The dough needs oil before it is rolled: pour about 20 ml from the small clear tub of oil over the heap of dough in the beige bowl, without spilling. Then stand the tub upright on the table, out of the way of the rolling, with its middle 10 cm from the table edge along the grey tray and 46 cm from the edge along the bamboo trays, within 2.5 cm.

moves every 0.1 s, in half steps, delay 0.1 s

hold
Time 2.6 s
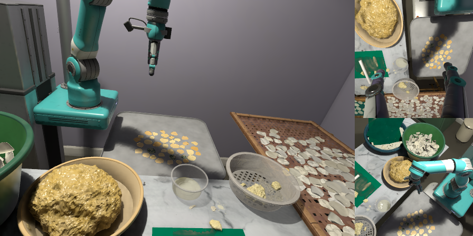C528 R486540407500600500492500600106t500437622i510562623m490562623e433496444

Rt500497499i500503499m500503499
Rt500489494i500512494m500512494
Rt500479486i500522486m500522486
Rt500475481i500526481m500526481
Rt500481483i500520483m500520483
hold
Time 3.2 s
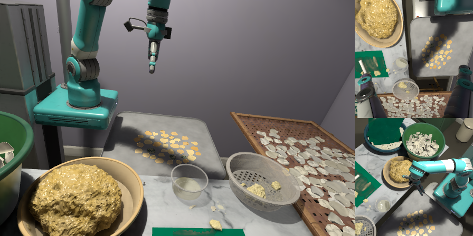C528 R486540407500600500492500600106t500411604i510589606m490589606e433496444

hold
hold
Ri500501498m500501498
R503500497500506500500t500509507i500492506m500492506
R507502494499514502500t500503504i500501499m500501499
R513506491501528503500t500503504i500499501m500499501
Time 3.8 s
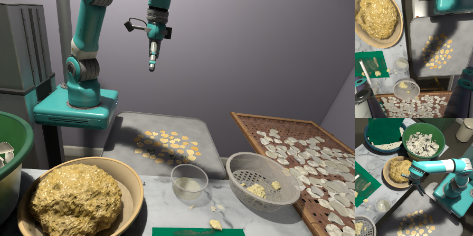C528 R487541407500600500497500600106t500415608i510586608m490586608e433496444

R521512488500540504500t500499498i500499500m500499500
R529518480501554507500t500500499i500503497m500503497
R536526475501566507500t500504503i500496503m500496503
R539532472504572506500t500501500i500496502m500496502
R541538473504574506500t500501500i500497502m500497502
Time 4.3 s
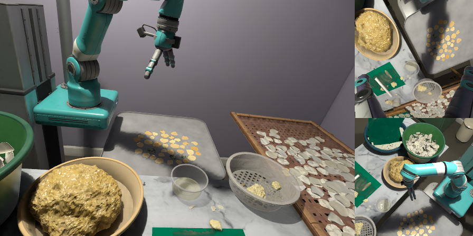C528 R493545402495600502541500591106t500416609i510586608m490586608e441500438

R542544471504574506500t500500499i500498501m500498501
R542548471505574504500
R540550470505574502500
R540552470505574502500
R540556470508574501500
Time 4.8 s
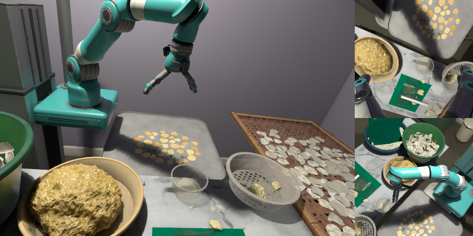C528 R504557395494599511589500545106t500417608i510583610m490583610e454512428

R539560472508574501500
R537560471507574499500
R539562472507574499500
R537562473508574497500
R536564475506572496500
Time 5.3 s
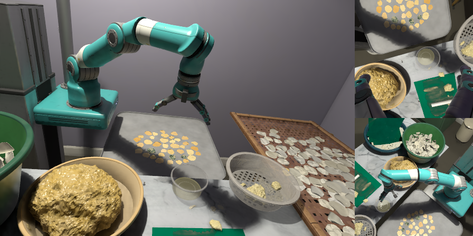C528 R514574388503598520598501479106t500417608i510583610m490583610e461526418

R533562476504574495500
R532564477505574494500
R530562478505574494500
R527560479503574493500
R525560483501574492500
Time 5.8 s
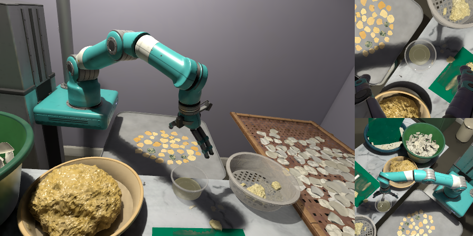C528 R523591382520596517563501422106t500417608i510583610m490583610e462530415

R522556486501572492500
R518548489500566491500
R515540491500556491500
R511530494499546493500
R508522497498536495500
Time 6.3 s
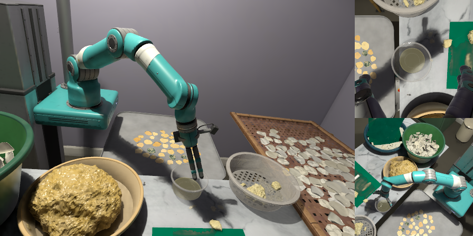C528 R528604378532595504509501400106t500417608i510583610m490583610e462529416

R505514498499524497500
R503508499498514499500
R500504500498506499500
hold
hold
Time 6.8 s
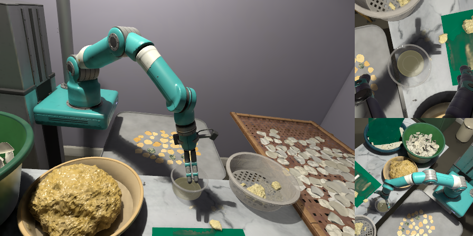C528 R529607378534594497493500400106t500417608i510583610m490583610e463528417

hold
R501510503
R502524505
R505542509
R506554511502500501500
R504560511
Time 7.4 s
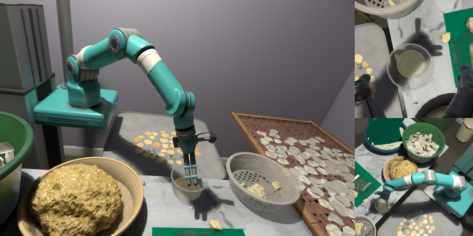C528 R530611379534594497493500400106t500417608i510583610m490583610e464530417

R506558507t500503503i500496503m500496503
R505548504t500504504i500495504m500495504
R504538502i500495503m500495503
R504526502t500504504i500497502m500497502
R502516501t500505503i500496502m500496502
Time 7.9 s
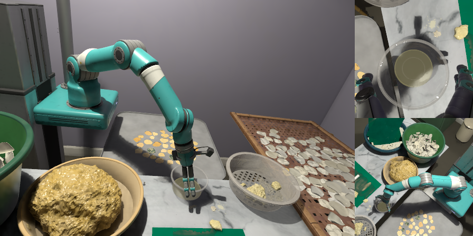C528 R531625380534594498493500400106t500420612i510579613m490579613e467537416

R502506501t500503501i500497502m500497502
R500502500t500506503i500493504m500493504
Rt500500501i500500501m500500501
Rt500503503i500499501m500499501
Rt500503503i500496503m500496503
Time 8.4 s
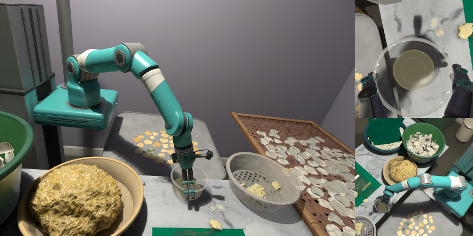C528 R531627381534594498493500400106t500426615i510573616m490573616e468539416

Rt500508505i500494504m500494504
Rt500502501i500494503m500494503
Ri500494503m500499500
Ri500495503
Rt500504502i500501500m500499501
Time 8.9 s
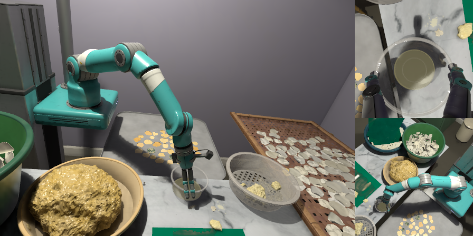C528 R531627381534594498493500400106t500428618i510568620m490571618e468539416

Rt500508504i500498501m500495503
Ri500496501
Ri500495502m500494503
hold
hold
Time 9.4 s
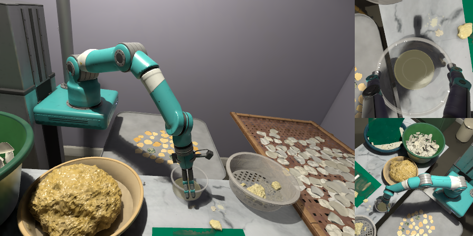C528 R531627381534594498493500400106t500431619i510567620m490570619e468539416

R500500500
R500498500
R500496500
hold
Rt500505503i500497502
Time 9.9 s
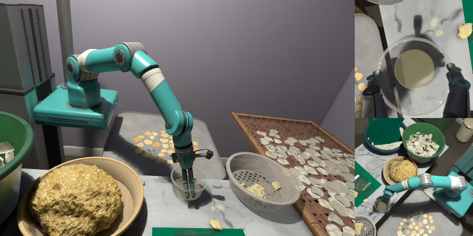C528 R531627381534594498493500400106t500432619i510566621m490568620e468538416

R500498500t500506503i500496502m500495502
R500496500t500508504i500494503m500494503
R500496500t500510504i500492503m500493503
R500490500t500510504i500491503m500492503
R500484500t500511504i500490503m500491504
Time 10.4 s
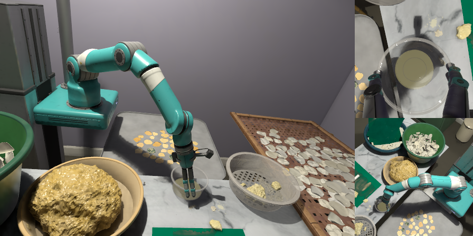C528 R531626381534594498493500400106t500433620i510566622m490567620e468538416

R496470498
R491456496500496500500
R480442491500492500500
R470436484499486502500
R455434477500484509500
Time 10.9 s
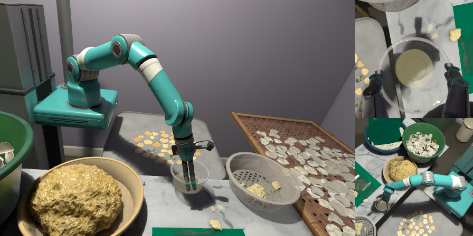C528 R529617380534594499496500400106t500435621i510563622m490565621e464532416

R444440472501482518500
R437448469500482524500
R435458468497484530500
R434466470497486531500
R433470467496486533500
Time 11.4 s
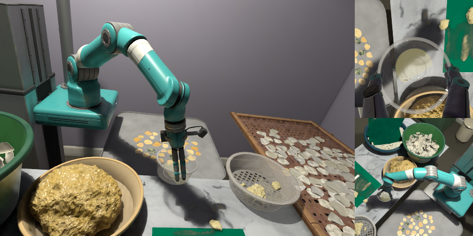C528 R514602373519598502511500401106t500435621i510563622m490565621e458526415

R433476467496486533500
R433480467493488534500
R433484469491488533500
R433486469491488533500
R433490467491488533500
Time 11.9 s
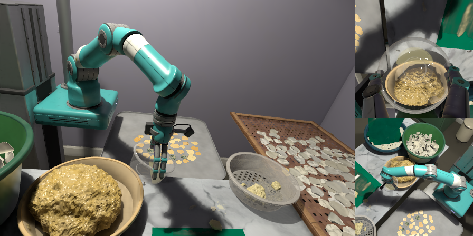C528 R496596364491600497523500403106t500435621i510563622m490565621e457527412

R433492467491488533500
R435492468491488535500
R435494468489488534500
R437496469488488532500i500492504
R440498473489488530500
